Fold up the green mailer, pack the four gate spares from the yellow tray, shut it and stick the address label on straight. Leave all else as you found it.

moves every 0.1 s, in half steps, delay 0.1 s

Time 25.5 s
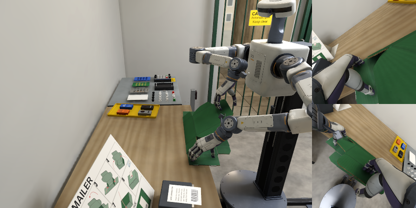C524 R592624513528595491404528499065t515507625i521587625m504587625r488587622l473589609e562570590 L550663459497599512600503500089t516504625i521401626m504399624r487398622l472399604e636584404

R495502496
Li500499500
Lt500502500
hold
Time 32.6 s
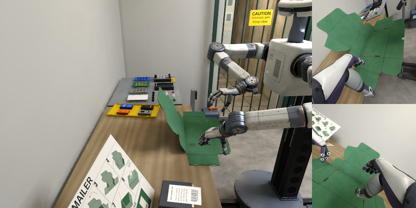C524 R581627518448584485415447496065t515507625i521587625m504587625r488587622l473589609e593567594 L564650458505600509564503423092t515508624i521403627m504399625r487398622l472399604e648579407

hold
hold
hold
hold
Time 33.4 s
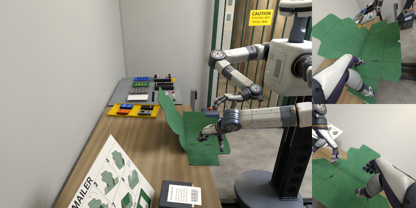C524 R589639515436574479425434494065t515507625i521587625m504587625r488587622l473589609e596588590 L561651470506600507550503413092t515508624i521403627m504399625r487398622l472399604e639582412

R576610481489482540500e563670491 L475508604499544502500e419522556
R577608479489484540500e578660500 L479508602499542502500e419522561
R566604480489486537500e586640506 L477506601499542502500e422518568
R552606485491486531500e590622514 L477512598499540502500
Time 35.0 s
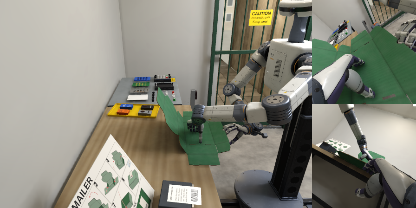C524 R598672510423551462449414489065t515507625i521587625m504587625r488583622l473589609e629639606 L553663504506600503504503400093t515509624i521403627m504400625r487398622l472399604e613593437

R469438504507498485500r500506499e464468527 Lt500497501
R459444504508498481500r500507499e460464525
R448450505511498476500r500508500e458458528 Lm499497501
R442456506515496468500r500509500l500499500e458454528 Lt499497501
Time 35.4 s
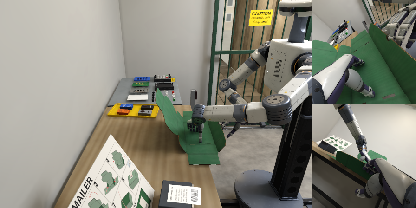C524 R591661511431563464439423484065t515507625i521587625m504587625r488585621l473588609e622632612 L553663504506600504504503400092t515508624i521403627m503399626r487398622l472399604e613593437

R435466508517496462500e454446527 Lm500498500
R430478509519494456500r499506500e453442522
R427496509518494454500e454440517 Lm501499500
R433508508519494456500 Lm502499500
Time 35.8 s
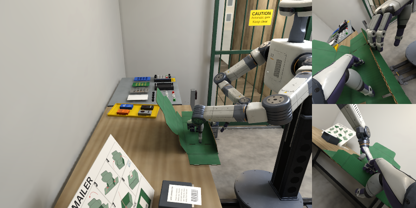C524 R580657513453583471421445473065t515507625i521587625m504587625r488586621l473588609e613621616 L553664504506600503505503400091t515506625i521403627m502398625r487398622l472399604e613593437

R452512506513498470500r499508500 Lt499500500
Lm503500501
hold
hold
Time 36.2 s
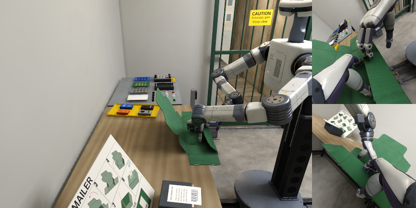C524 R575657513464590475415457469065t515507625i521587625m504587625r488588621l473588609e609617616 L553664504506600503505503400092t515507625i521403627m503398625r487398622l472399604e613593437

hold
Rr498506500 Lt500501500m503501501
R507504501497502508500
R530500498490504525500r498505500 Lt500501499
R554504496483504538500r499502500e538550497
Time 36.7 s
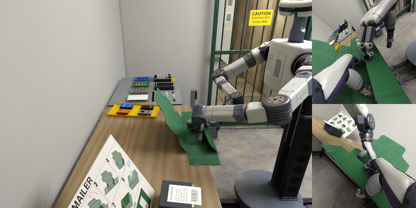C524 R577657513457586473418450471065t515507625i521587625m504587625r487593621l473588609e611619616 L553664504506600503505503400092t516507624i521403627m504398625r487398622l472399604e613593437

R568512494480506545500r500498500e545558487
R569528493481506544500r500496500e550562478
R570544491482506542500r500495500e553564471 Lt499500500
R558526497486506527500r500493500e543544480 Lm502501501
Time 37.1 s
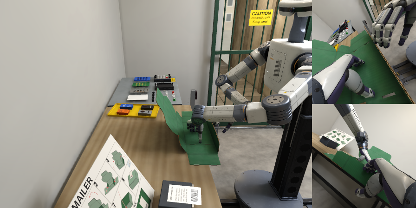C524 R589659511432565465437425482065t515507625i521587625m504587625r487595621l473588609e620631613 L553664504506600504505503400093t515508624i521402627m504398625r487398622l472399604e613593437

R539480512491508505500r500491501e520518500
R508446532494512482500r500491501e502496524 Lm502502501
R488446551495518464500r500498500e496488538
R477458563497522452500e498484542
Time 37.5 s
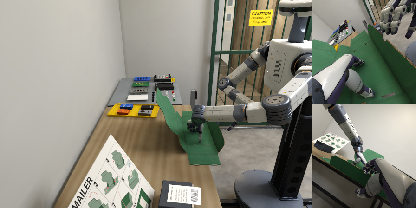C524 R593652517434568468430429491065t515507625i521587625m504587625r487586622l473588609e623632616 L553664504506600504505503400093t515508624i521402627m505398625r487398622l472399604e613593437

R474464569496522449500r500502500e498484542 Lt499499501
R474466569498522450500e496482538
R472466569498522450500e493480532
R474470573498522453500e498480539 Lm501502500
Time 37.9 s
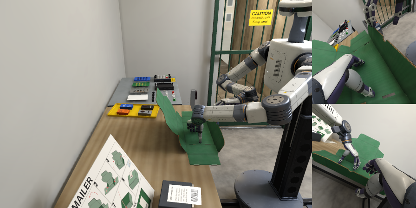C524 R589645531457587474410457505065t515507625i521587625m504587625r487587622l473588609e622628624 L553664504506600504505503400093t515508624i521402627m505398625r487398622l472399604e613593437

R479482582498516463500e507478556
R484498592500510477500e520476579 Lm501503500
R487514599501506488500e536472597 L504514495497502498500
R479536585e546474591
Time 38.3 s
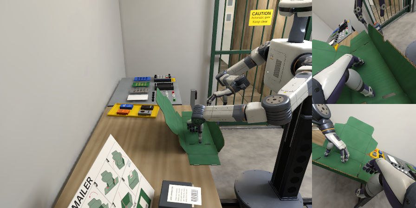C524 R586644549472593477404475513065t515507625i521587625m504587625r487587622l473588609e626623639 L553664504506600503505503400093t515508624i521402627m504398624r487398622l472399604e613593437

R466562560e542484566 Lm500503501
R463568532e529496535 Lm501503502
R471550515 Lm501503502
R484526505
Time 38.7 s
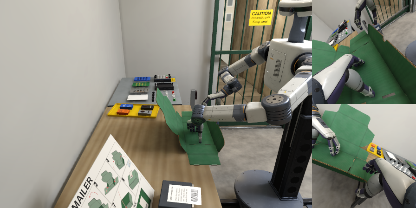C524 R580655558473593477404475513065t515507625i521587625m504587625r487587622l473588609e632621648 L553664504506600503504503400093t515508624i521402627m504398625r487398622l472399604e613593437

L504514495
R496504499
Lm501504501
hold
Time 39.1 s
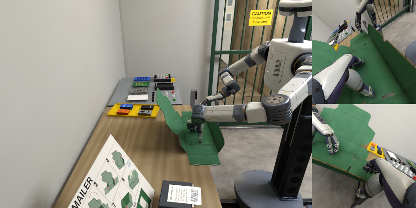C524 R579656558472593477404475513065t515507625i521587625m504587625r487587622l473588609e632621648 L553664504506600503504503400093t515508624i521402627m504398625r487398622l472399604e613593437

hold
hold
R498500499
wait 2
R473502499500498500500
R448502498
R433502498500498500500
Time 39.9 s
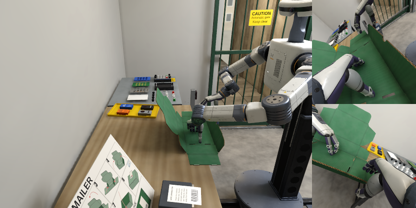C524 R575656558472593477404475512065t515507625i521587625m504587625r487587622l473588609e631621648 L553664504506600503504503400093t515508624i521402627m504398625r487398622l472399604e613593437

R434502500e476484494
R433502498500496497500e473482492
R437504494499496494500e471482485
R440506479502494484500
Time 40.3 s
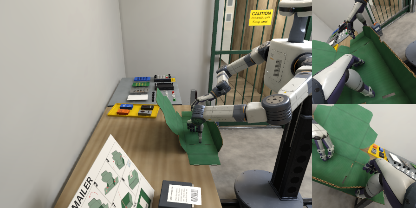C524 R562657557475594476403477510067t515505625i521587625m504587625r487587622l473588609e626618646 L553664504506600503504503400093t515508624i521402627m504398625r487398622l472399604e613593437

R448506462505494474500
R462502445506492469500t500503500
R478502437505494474500 Lm501504502
R490500434502496484500t501503500
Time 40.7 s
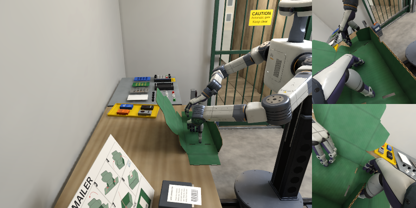C524 R555658548494598479400495505065t514507624i521587625m504587625r487587622l473588609e615614635 L553664504506600503504503400093t515508624i521402627m504398625r487398622l472399604e613593437

R498498435501500493500t502502500e470500441
R499498436
R498498440
R499500459500500500500t503499500 Lm501504501
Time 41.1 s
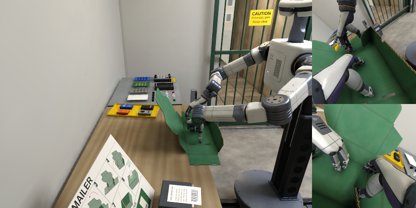C524 R555657536497598479400498505063t514509624i521587625m504587625r487587622l473588609e610615623 L553663504506600504504504400093t515508624i521402627m504398626r487398622l472399604e613593437

R500500487
R498502522
R496502545t501498500
R493502558 Lm502505500
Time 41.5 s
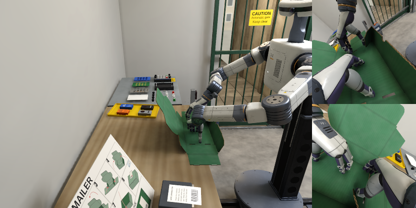C524 R555657538497598479400498505063t516508624i521587625m504587625r487587622l473588609e611615625 L553663504506600504504503400093t515508624i521402627m504399626r487398622l472399604e613593437

R493502558e515488552 Lt500499499
R493502558t500498500
R494500554t499499500
R497500536
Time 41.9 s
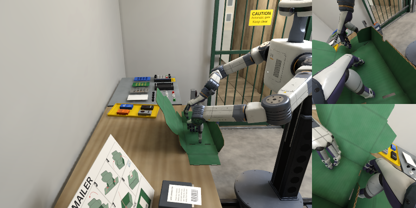C524 R554657549497598479400498505065t516506624i521587625m504587625r487587622l473588609e615613635 L553664504506600503504503400094t515509623i521402627m504398625r487398622l472399604e613593437

Lt499497501m501505501
hold
hold
R495498536494498495500t500512500i500488500m500488500r500488500l500487500 Lt499497502m501505502
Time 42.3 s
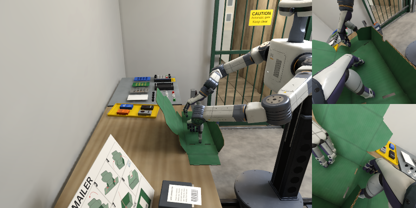C524 R554657551497598479400498505065t515506624i521587625m504587625r487587622l473588609e615613636 L553664504506600503504503400093t515508623i521402626m504398625r487398622l472399604e613593437

R491494577485496491500
R483492601477496487500t500512500i500488500m500488500r500488500l500489500e545468588
R472494592474496485500t500510500i500489500m500490500r500489500l500496500
R442496571475494483500t500509500i500495500m500495500r500495500l500495500
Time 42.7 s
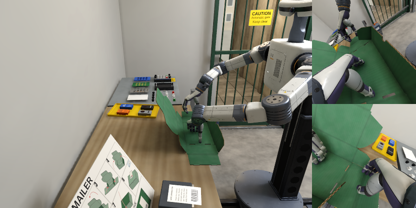C524 R551655567505594466400506502037t515520625i521572625m504572625r487573622l473574609e623608651 L553663504506600503504503400093t515508624i521402626m504399625r487398622l472399604e613593437

R420502547475492483500t500503500i500495500m500495500r500495500
R412504522475492486500t500503500 Lm501504501
R418508505480494487500t500505498i500495499m500497499
R443510479488496493500t500501500i500499500m500499500
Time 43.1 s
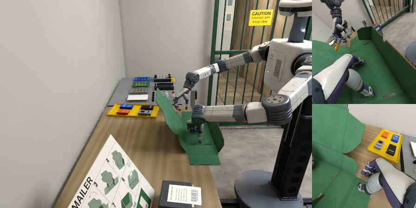C524 R536656573517586452402517494026t515526624i521567625m504567625r487568622l473570609e618606647 L553664504506600504504503400092t515508624i521402626m504399625r487398622l472399604e613593437

R466512459t500501500
R482514445500500500500 Lm500504501
R489510449
R513498464504502501500
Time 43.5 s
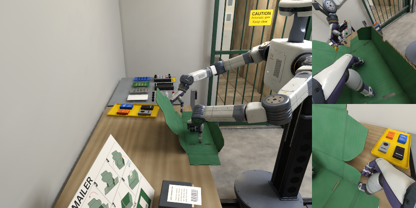C524 R531657564519585450402518493025t515527624i521567625m504567625r487568622l473570609e613607639 L553664504506600504504503400093t515508624i521401626m504399625r487398622l472399604e613593437

R538482481508504503500e509488525
R553474488511504506500
R557476486512504507500
R557482476514504505500
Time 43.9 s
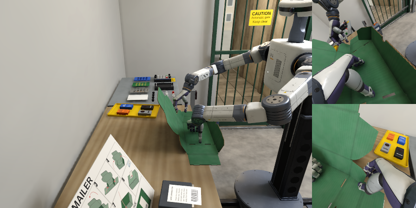C524 R540653561514589456401514497026t515527624i521569626m504567625r487568622l473570609e615606643 L553664504506600503504503400093t515508624i521401626m504399625r487398622l472399604e613593437

R555486469514502505500
R546488460515502509500i501498499
R538492451516504512500
R524494440517506514500i501497499 Lt500498500
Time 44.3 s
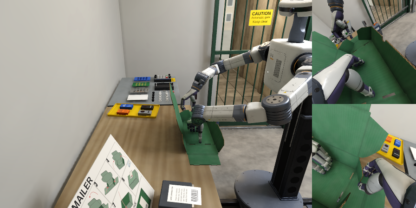C524 R550651554507593465400508501026t515527624i521568625m504567625r487568622l473570609e615607642 L553664504506600503504503400093t515508624i521401626m504399625r487398622l472399604e613593437

R508496435517506514500
R486496436517504514500i500498500
R474500442517502514500e463494431
R463504446517502514500
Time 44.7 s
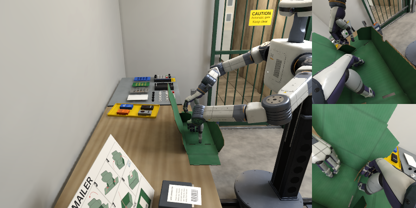C524 R549650542497597476400498505025t515527624i521566625m504567625r487568622l473570609e609608629 L553664504506600503504503400093t515508624i521401626m504399625r487398622l472399604e613593437

R460508454516502512500
R472508471509502507500i500501500
R487498490
R505468506i500502501
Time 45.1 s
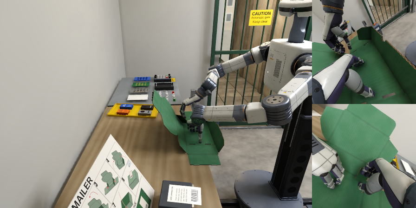C524 R543651536491598484401492506025t515527624i521566625m504567625r487568622l473570609e605607620 L553664504506600503504503400093t515508624i521401626m504398625r487398622l472399604e613593437

R516436515 Lt500498501
R523418516e492464527
R523420516
R514448511
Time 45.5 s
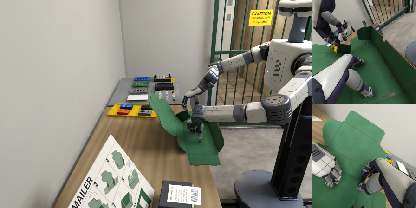C524 R548636539490598483401491506026t515527624i521567626m504567625r487568622l473570609e604601625 L553664504506600503504503400093t515508624i521401626m504399625r487398622l472399604e613593437

R504480505
hold
hold
hold
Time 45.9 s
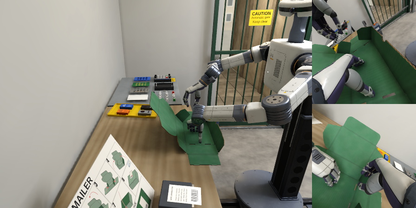C524 R548633540491598483401492506026t515527624i521567626m504567625r487568622l473570609e603600626 L553664504506600503504503400093t515508624i521401626m504399625r487398622l472399604e613593437

hold
hold
R498504499
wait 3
R501504496501488498500t500488500i500511499m500512500r500511500l500510500 L494504498497498498500
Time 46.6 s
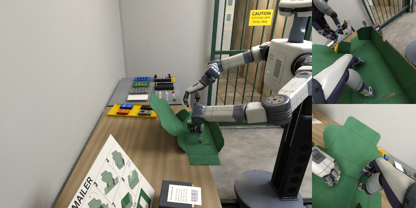C524 R549634540491598483401492506026t515527624i521567626m504567625r487568622l473570609e603600625 L553664504506600503504503400093t515508624i521401626m504399625r487398622l472399604e613593437

R505506491501476498500t500486500i500514499m500514500r500514500l500513500 L484496501497496498500
R506508489502468497500r500511500 L463494502
R507508491502468497500t500494500i500505500r500505500l500505500 L445496503
R507506491502468497500 L446498504t500501499m499498499
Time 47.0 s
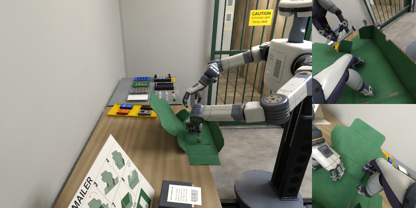C524 R550635538495599484401493489052t515514624i521581625m504580625r487581622l473583609e604600628 L548663504507600503505502400089t515506625i521401626m505402626r487398622l472399604e610594442

R507506491502470497500 L460500502m499497499
R509506489504468498500e500488510 L472500501m500496499
R509506489504470498500e499488507 L474500500
R506504492501480498500e499492504 L483500499t500501500m500499500
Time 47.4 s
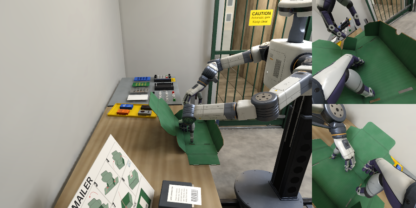C524 R552636536500599486405495468054t515512624i521581625m504581625r487581622l473584609e604598629 L541663505507600502506502400092t515507624i521401626m504399625r487398622l472399604e606594449

hold
hold
L500500500500498500500
hold
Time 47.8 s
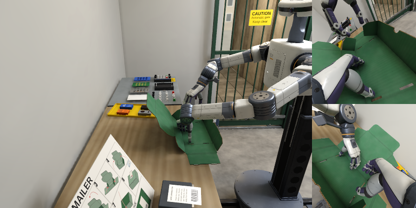C524 R552636535502599486408496462054t515512624i521581625m504581625r487581622l473584609e604598630 L539663505507600502506502400093t515508624i521401626m504399625r487398622l472399604e606594449

hold
hold
hold
R502500501
R503500502
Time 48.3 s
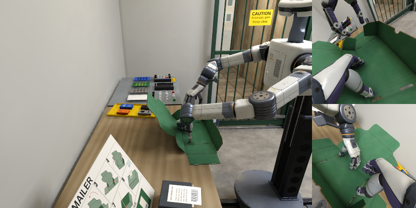C524 R552636535502599486407496462054t515512624i521581625m504581625r487581622l473584609e604598630 L539663505507600502506502400093t515508624i521401626m504399625r487398622l472399604e606594449

hold
L500500500
hold
hold
R498506496500498500500 L523476480500496500500t500486500i500507499m500512500r500512500l500509504
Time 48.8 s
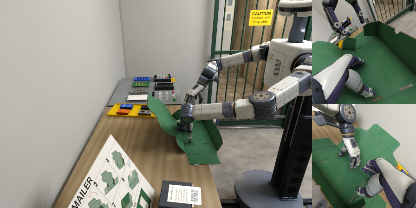C524 R553636536502599486407496462054t515512624i521581625m504581625r487581622l473584609e604598630 L539663505507600502506502400093t515508624i521401626m504399625r487398622l472399604e606594449

R499510494500496500500 L543454458500486500500
R502512491500494500500 L546448432501468496500t500488500i500508499m500512500r500512500l500509504e557460397
R503510490500494500500 L535458419503452487500i500501499m500505500r500505500l500505502e560462410
R500512490500494500500 L522472413504438482500i500504500m500503500e561468421
